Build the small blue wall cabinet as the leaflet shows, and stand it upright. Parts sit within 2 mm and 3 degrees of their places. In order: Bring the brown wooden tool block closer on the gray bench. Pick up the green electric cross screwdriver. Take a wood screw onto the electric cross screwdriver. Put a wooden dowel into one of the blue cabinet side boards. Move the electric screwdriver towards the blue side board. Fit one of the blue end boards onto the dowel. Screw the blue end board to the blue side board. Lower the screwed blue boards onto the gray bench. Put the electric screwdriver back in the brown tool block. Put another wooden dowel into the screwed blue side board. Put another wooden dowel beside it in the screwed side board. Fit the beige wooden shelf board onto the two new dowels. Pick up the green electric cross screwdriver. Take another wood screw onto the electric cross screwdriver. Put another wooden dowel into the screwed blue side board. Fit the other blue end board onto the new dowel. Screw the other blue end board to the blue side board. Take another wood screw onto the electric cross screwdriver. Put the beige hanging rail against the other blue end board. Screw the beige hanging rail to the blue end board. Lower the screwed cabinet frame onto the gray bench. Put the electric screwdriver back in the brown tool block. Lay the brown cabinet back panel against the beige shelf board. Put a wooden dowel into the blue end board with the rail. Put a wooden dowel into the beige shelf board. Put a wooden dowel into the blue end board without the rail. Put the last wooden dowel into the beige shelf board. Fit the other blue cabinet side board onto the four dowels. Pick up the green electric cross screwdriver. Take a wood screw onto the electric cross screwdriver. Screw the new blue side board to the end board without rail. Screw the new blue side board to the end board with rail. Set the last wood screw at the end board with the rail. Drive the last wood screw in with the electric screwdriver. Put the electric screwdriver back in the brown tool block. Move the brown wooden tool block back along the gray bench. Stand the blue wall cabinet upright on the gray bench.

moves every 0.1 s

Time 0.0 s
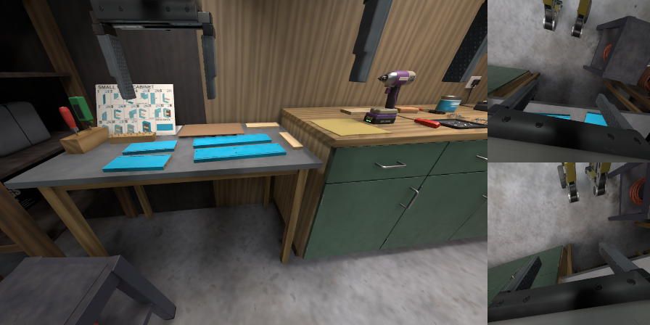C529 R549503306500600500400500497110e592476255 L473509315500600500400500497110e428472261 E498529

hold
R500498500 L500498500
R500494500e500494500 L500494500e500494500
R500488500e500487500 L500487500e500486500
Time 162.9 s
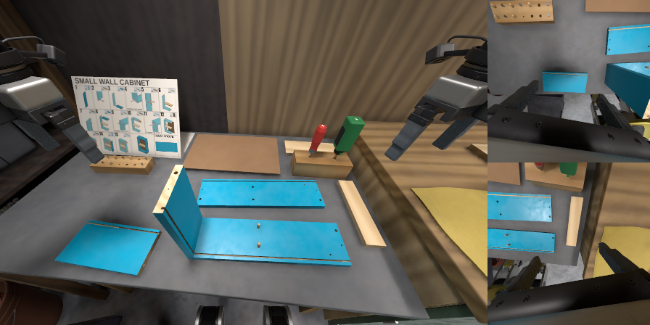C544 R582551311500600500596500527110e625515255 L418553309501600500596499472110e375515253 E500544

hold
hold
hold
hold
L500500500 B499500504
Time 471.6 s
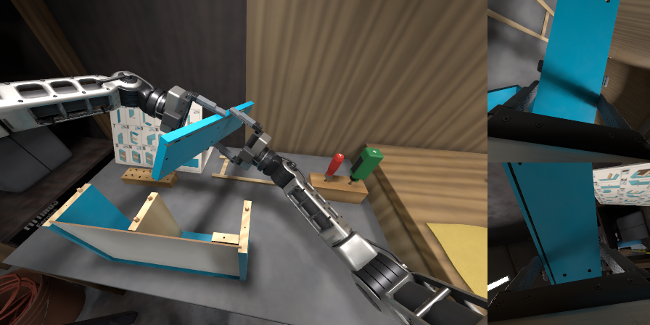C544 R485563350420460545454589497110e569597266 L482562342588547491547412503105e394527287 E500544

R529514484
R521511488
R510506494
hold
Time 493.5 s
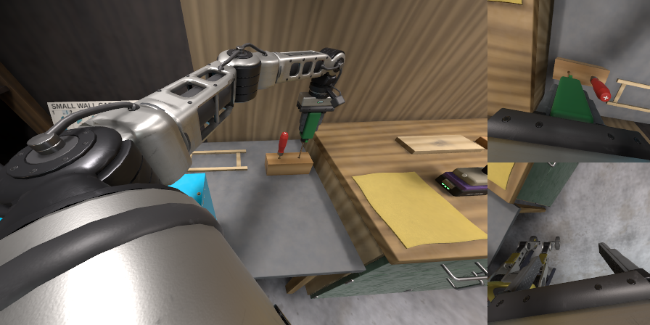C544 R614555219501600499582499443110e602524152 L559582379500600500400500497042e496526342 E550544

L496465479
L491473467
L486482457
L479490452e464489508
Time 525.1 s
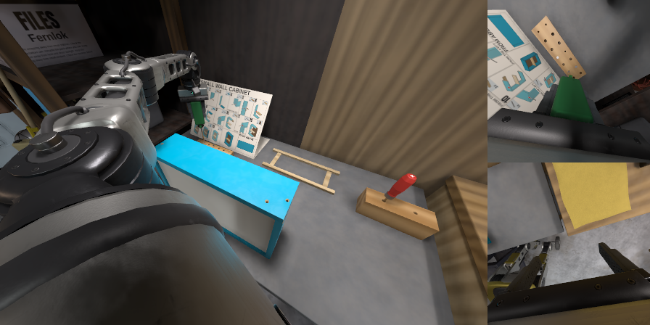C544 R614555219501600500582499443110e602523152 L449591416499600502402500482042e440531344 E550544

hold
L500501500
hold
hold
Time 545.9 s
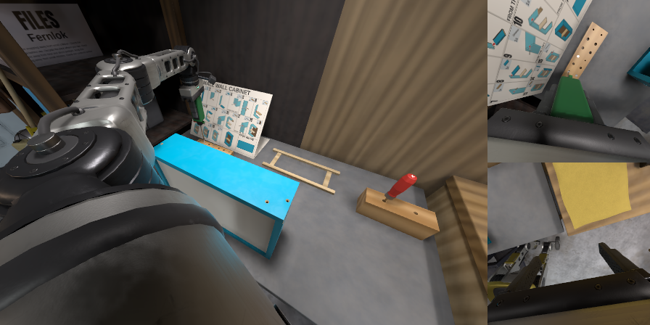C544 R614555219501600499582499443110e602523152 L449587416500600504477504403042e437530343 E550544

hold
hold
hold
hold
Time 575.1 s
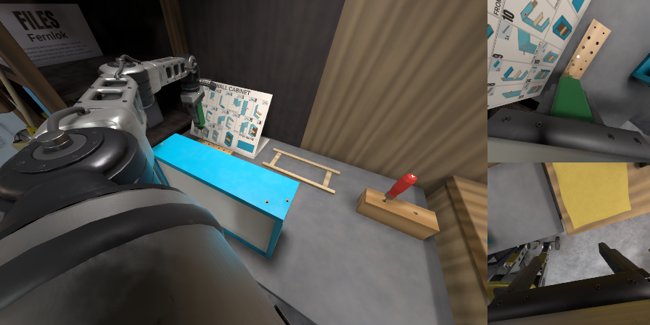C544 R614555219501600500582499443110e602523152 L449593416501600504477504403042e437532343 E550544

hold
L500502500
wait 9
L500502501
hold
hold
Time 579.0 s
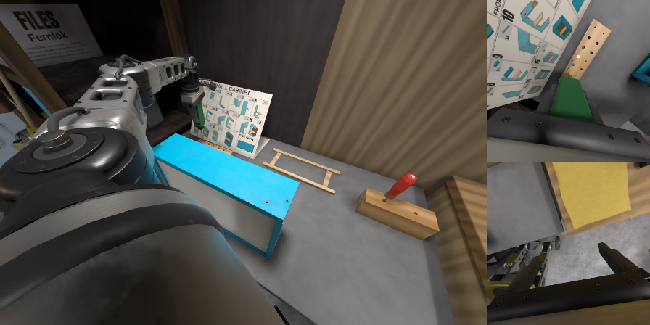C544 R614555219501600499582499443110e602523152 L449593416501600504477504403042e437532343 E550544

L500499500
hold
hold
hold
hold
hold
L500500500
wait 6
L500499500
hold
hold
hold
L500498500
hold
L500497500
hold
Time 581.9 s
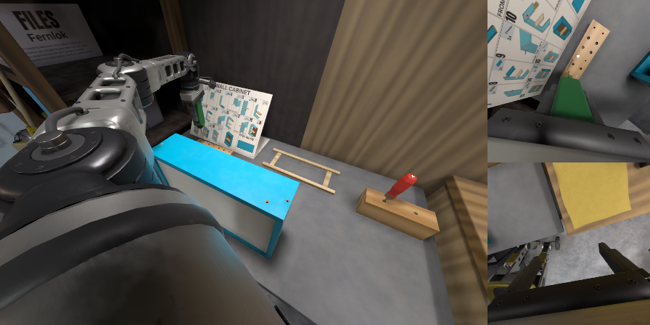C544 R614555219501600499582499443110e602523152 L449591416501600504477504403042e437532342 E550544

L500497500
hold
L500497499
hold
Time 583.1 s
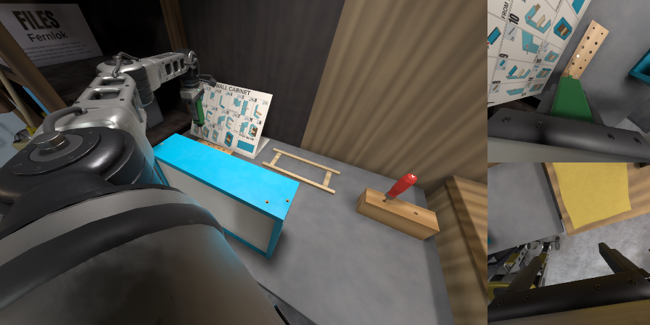C544 R614555219501600499582499443110e602523152 L449589416500600504477503403042e437531342 E550544

hold
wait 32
L500497499
L500496499
L500495500
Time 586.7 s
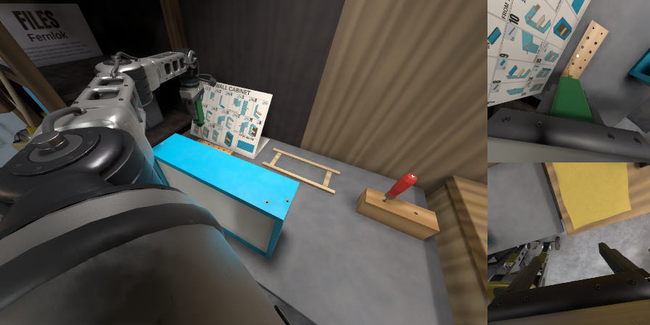C544 R614555219501600499582499443110e602523152 L449589415500600504477503403042e436531342 E550544

L500495500
L501495500
L500495499
L500495499
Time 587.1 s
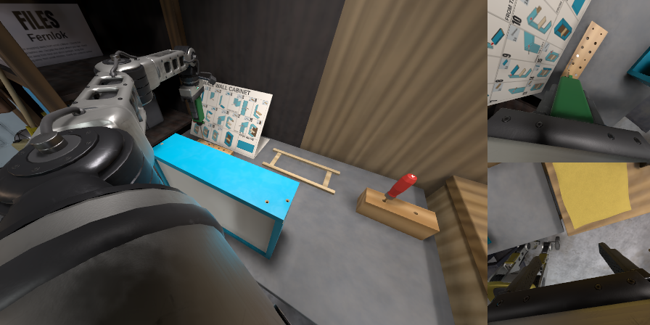C544 R614555219501600499582499443110e602523152 L449587416500600504477503403042e436531342 E550544

L500495500
L501495500
L501495500
L500495499
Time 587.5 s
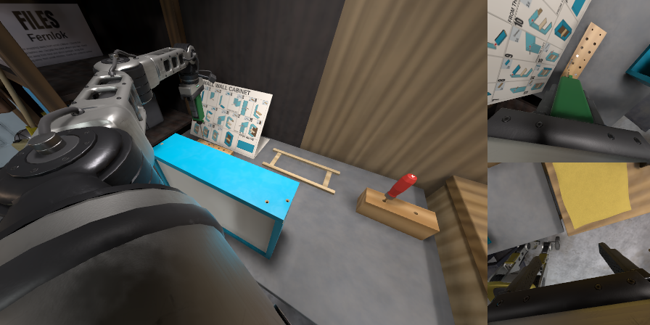C544 R614555219501600499582499443110e602523152 L449586416500600504477503403042e436530342 E550544

L499495499
L499496500
L500497500
hold
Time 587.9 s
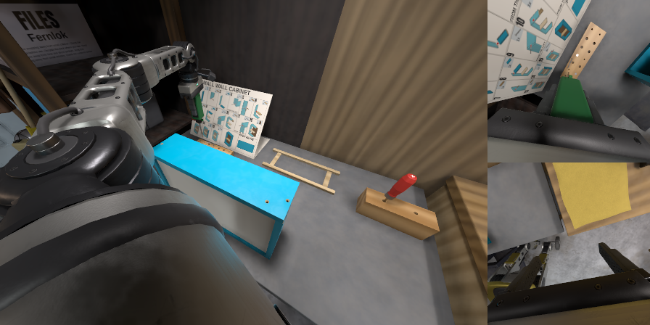C544 R614555219501600499582499443110e602523152 L449584415500600504477503403042e436530342 E550544

hold
hold
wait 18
L505499497
L510500496499500500500
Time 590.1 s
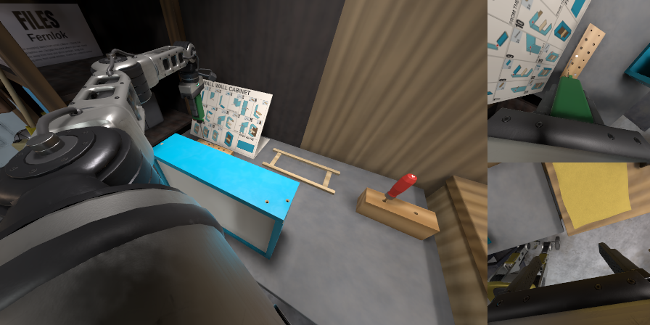C544 R614555219501600499582499443110e602523152 L450584415500600504477503403042e436530342 E550544

L515500493
L520501492498500500500
L521503489
L520505490498500499500
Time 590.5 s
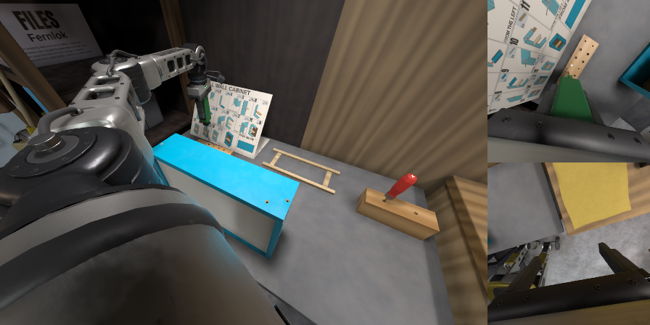C544 R614555219501600499582499443110e602523152 L458586411499600501477501403042e436530342 E550544

L515505492
L511504495
L506501497
hold
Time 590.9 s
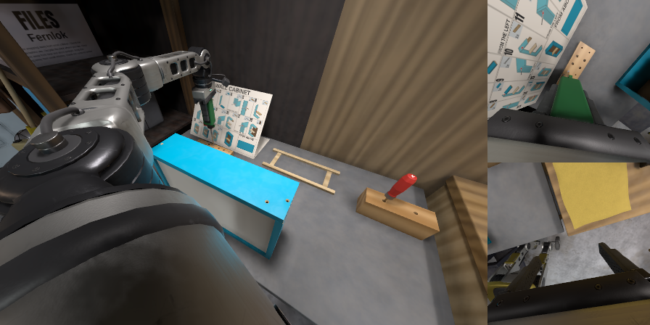C544 R614555219501600499582499443110e602523152 L462588409500600500477500403042e435531342 E550544

hold
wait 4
L499501500
L499504501
L499506501
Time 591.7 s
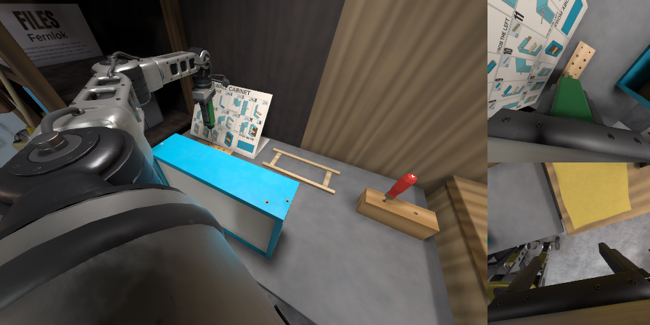C544 R614555219501600499582499443110e602523152 L462589410500600500477500403042e435531342 E550544

L500507500
L500507500
L500506500
L499508500
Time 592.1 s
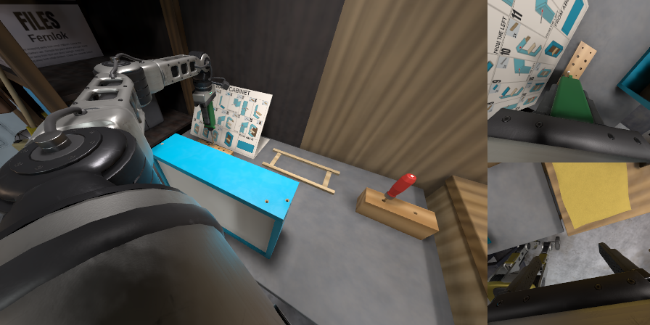C544 R614555219501600500582499443110e602523152 L462591410501600501477501403042e436532343 E550544

L499508500
hold
hold
hold
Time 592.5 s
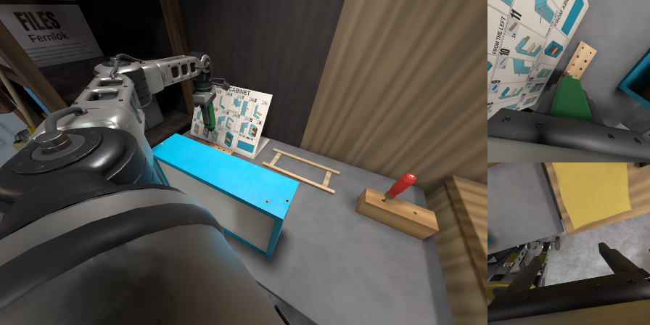C544 R614555219501600500582499443110e602523152 L462591410501600501477501403042e436532343 E550544

hold
hold
hold
L499504501
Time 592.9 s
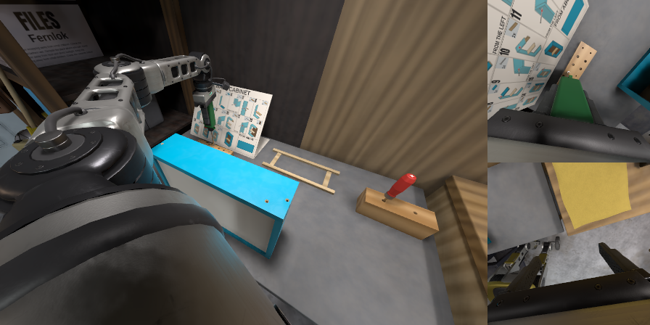C544 R614555219500600500582499443110e602523152 L462591410501600501477501403042e436532343 E550544

L499500501
L499494500
L499488500
L500486500
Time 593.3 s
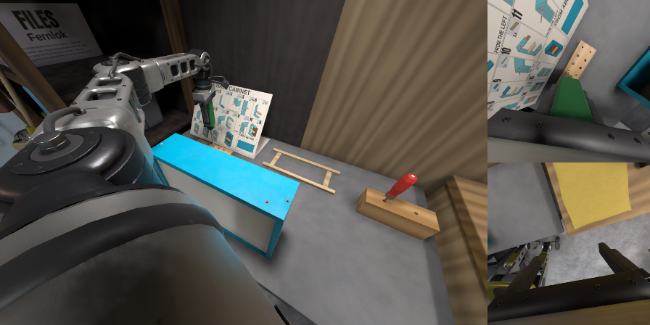C544 R614554219501600499582499443110e602523152 L462589410500600500477500403042e436531342 E550544

L501489500
hold
hold
hold
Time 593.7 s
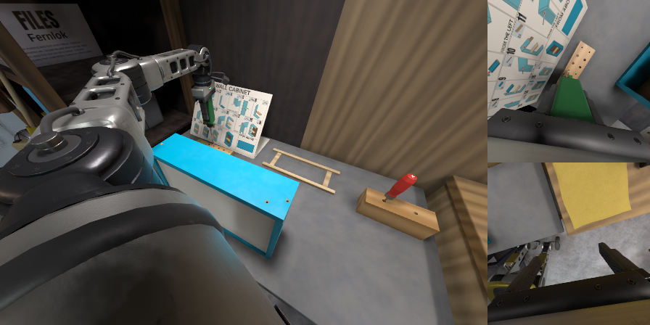C544 R614555219501600499582499443110e602523152 L462586410500600500477500403042e436531342 E550544

hold
hold
hold
hold
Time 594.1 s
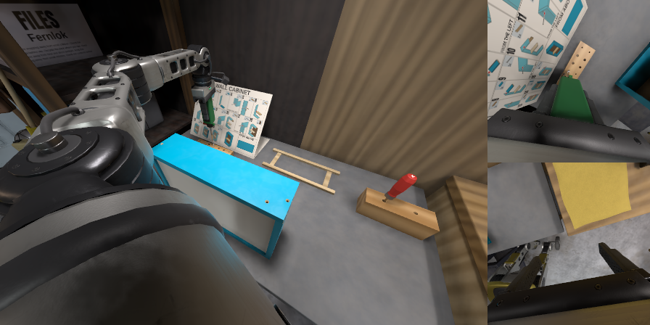C544 R614555219501600499582499443110e602523152 L462586410500600500477500403042e436531342 E550544

L500493499
L500486499
L499478500
L500473498501499500500
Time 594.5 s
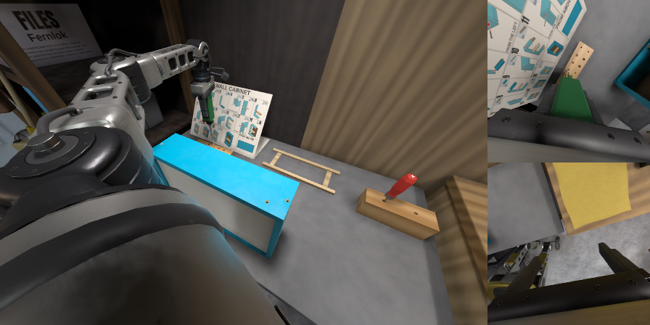C544 R614555219501600499582499443110e602523152 L462581410500600500477500403042e436530342 E550544

L499465491505495500500
L496458481510491500500
L490451475513487498500
L490448471515484498500
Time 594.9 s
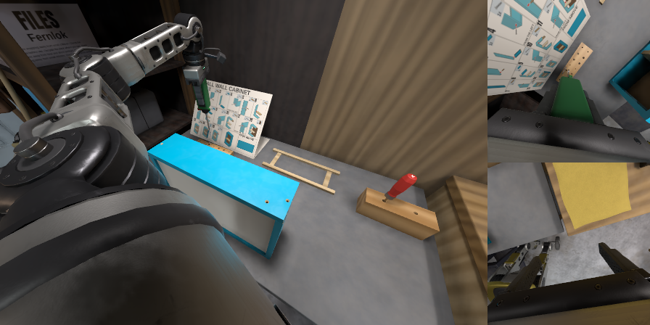C544 R614555219501600499582499443110e602523152 L460564403500599514489514402042e424529336 E550544

L487448469515483497500
L485450467515484497500
L481453468512485496500e484509484
L482458470509487496500e489506489
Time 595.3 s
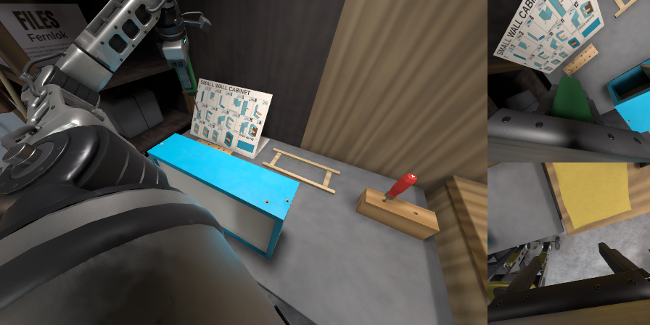C544 R614554219501600499582499443110e602523152 L453543390498594535513535407042e414532327 E550544

Re499499500 L486469478505490497500e491497490
Re500499501 L490479483503493498500e490489489
Re500502500 L491483486501494498500e490487488
L490480484500494498500e489483485
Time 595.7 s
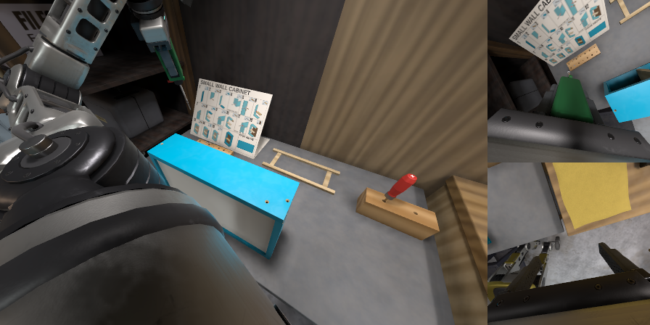C544 R614555219500600499582499443110e602523152 L449533382498592540525539411042e409530322 E550544

L487479480499494498500e487478481
L486477477499494497500e487477479
L482475473495492496500e487469473
L476472466489491495500e488459465
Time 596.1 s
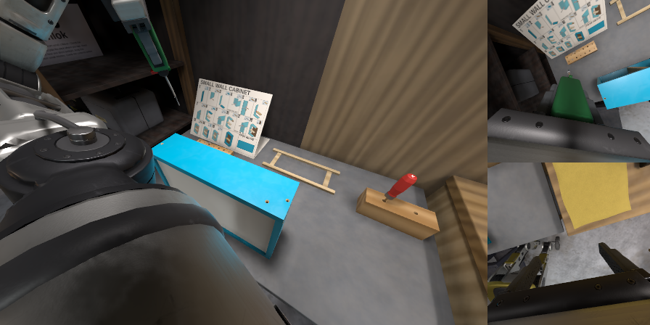C544 R614554219501600499582499443110e602523152 L443525373497592538534537413042e404519313 E550544

L475473459484491496500e492450457
L477477455478492497500e501442453
L483488456477493497500e507448457
L498507461484495498500e502476469
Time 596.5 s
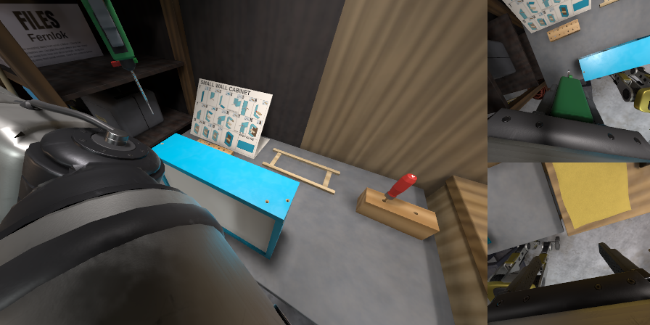C544 R614555219501600499582499443110e602524152 L432515354500600508548507413042e403497295 E550544

L511522471491497499500e495500482
L518525484496499500500
L518519494
L511510499
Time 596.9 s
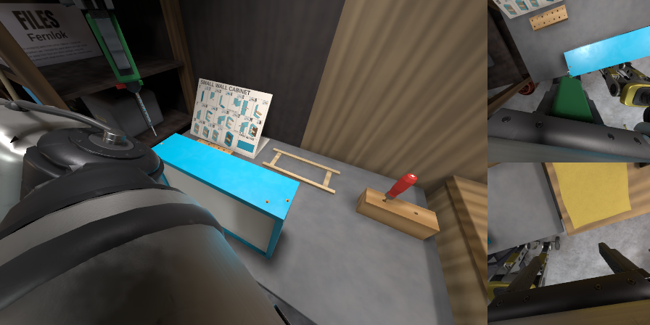C544 R614554219501600499582499443110e602523152 L438523346500600500550500414042e402497290 E550544

L503502500
hold
hold
hold
hold
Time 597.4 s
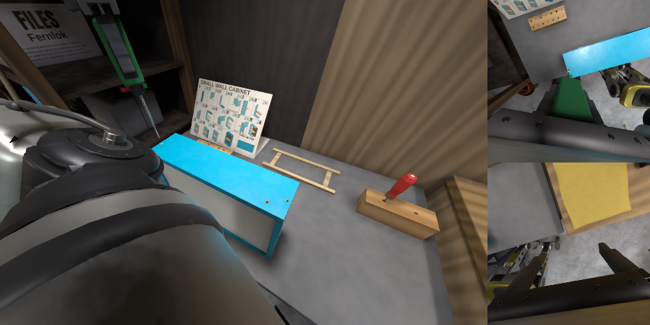C544 R614554219501600499582499443110e602523152 L439524346500600500550500414042e402497290 E550544

hold
L500506500
L500512500
L500509500
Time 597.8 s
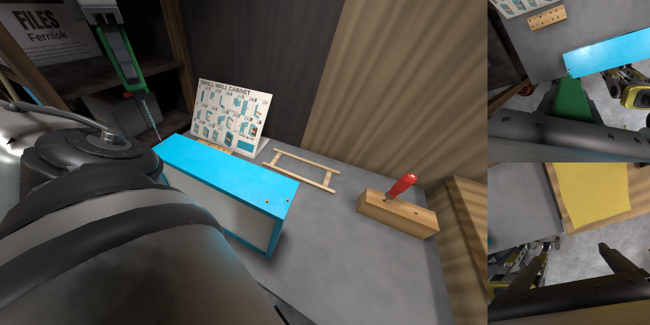C544 R614554219501600499582499443110e602523152 L439528346500600500550500414042e401499290 E550544

L500503499
L500501499
L500502500
L500505500
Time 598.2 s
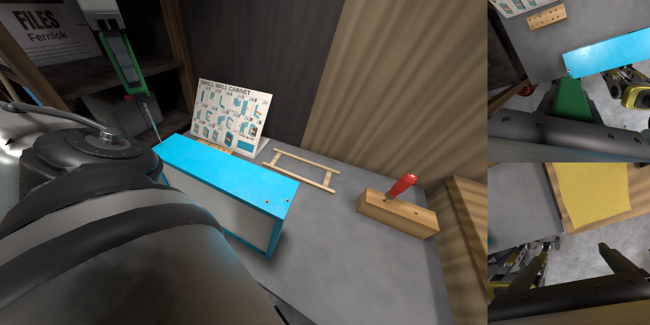C544 R614554219501600499582499443110e602523152 L439529346500600500550500414042e401499290 E550544

L500507500
L500508499
L500508500
L500506500
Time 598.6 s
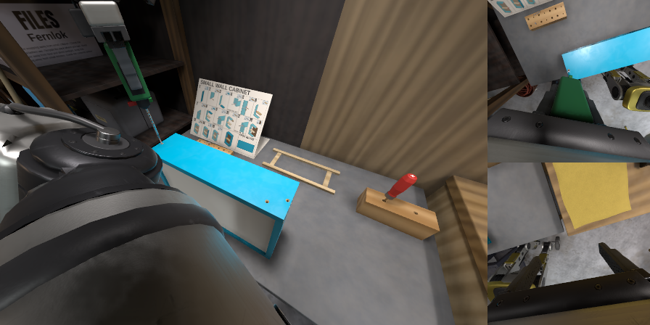C544 R614554219501600499582499443110e602523152 L439533346500600500550500414042e400501289 E550544

L500504500
hold
hold
hold
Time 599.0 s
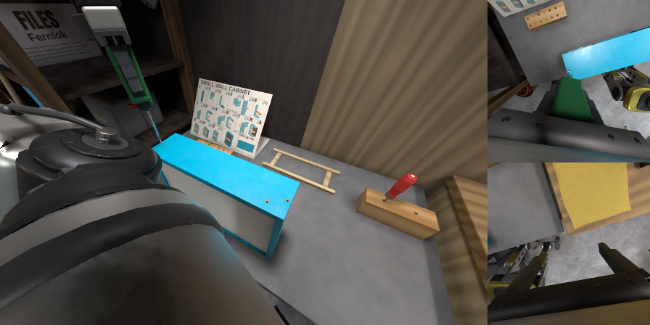C544 R614554219501600499582499443110e602523152 L439534346500600500550500414042e400501289 E550544

hold
hold
hold
hold
L500500500
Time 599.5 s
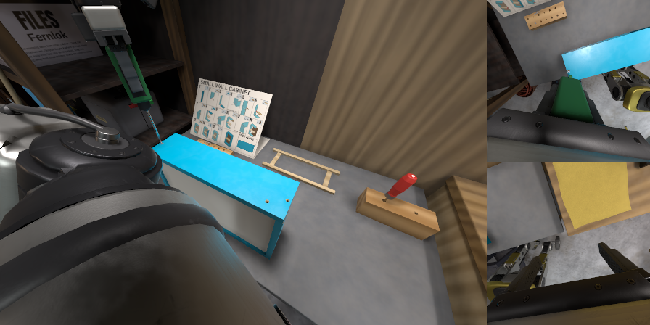C544 R614554219501600499582499443110e602523152 L439534346500600500550500414042e400501289 E550544

L500501500
hold
L500501499
hold
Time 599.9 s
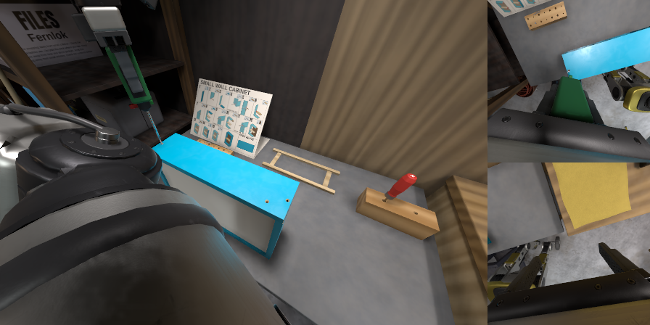C544 R614554219501600499582499443110e602523152 L439534346500600500550500414042e399501289 E550544

L500502500
hold
hold
L500501500
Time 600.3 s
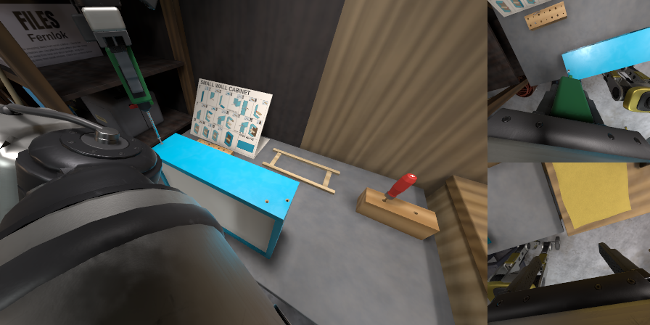C544 R614555219501600500582499443110e602524152 L439534346500600500551500414042e399501289 E550544

L500501500
hold
hold
hold
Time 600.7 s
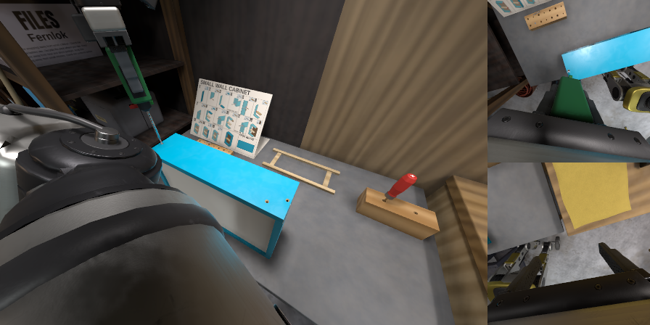C544 R614555219501600499582499443110e602524152 L439534346500600500551500414042e399501289 E550544

L500503500
L500506500
L500508500
L499510501
L499511501
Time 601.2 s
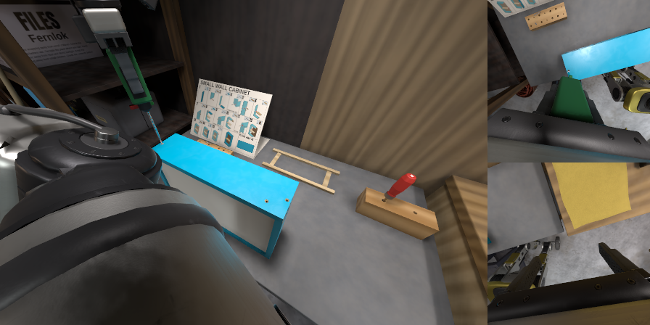C544 R614555219500600500582499443110e602524152 L439534346500600501551501414042e399502289 E550544

hold
L500511501
hold
L500511501
